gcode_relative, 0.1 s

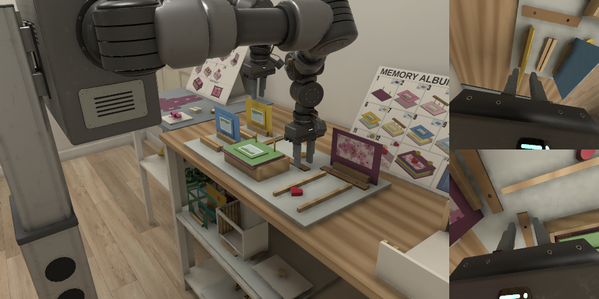R 569 -134 37, 0 0 -100, -100 5 0, 36. L 644 180 160, 3 15 -99, -100 0 -3, 24. Base. Camera -115 -812 512, 47 78 -41, 84 -54 -5

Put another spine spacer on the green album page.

T1 G91 G1 X0.2 Y0.6 Z-3.5
